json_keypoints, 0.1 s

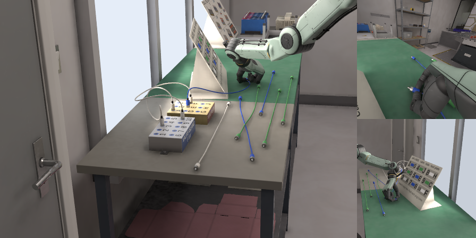R 516 -595 4, 28 -39 -88, -82 -57 0, 0, tips 22 42 126, 25 68 129, 8 53 84, -13 49 74. Base. Camera 274 1637 673, 23 -91 -35, -97 -23 -4
{"arm": {"points": [482.1, -547.8, 108.7, 523.7, -589.4, 3.7, 507.3, -600.8, 3.6], "thumb": [21.9, 41.7, 126.2], "index": [24.7, 68.1, 129.0], "middle": [8.3, 52.9, 83.5], "ring": [-13.5, 48.9, 74.2]}, "base": [0.0, 0.0, 0.000]}

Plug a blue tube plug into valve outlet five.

{"arm": {"points": [482.1, -547.9, 125.5, 523.8, -589.6, 20.5, 507.3, -601.0, 20.4], "thumb": [23.2, 45.5, 125.9], "index": [25.8, 63.0, 127.6], "middle": [8.3, 52.9, 79.5], "ring": [-13.5, 49.9, 71.2]}}
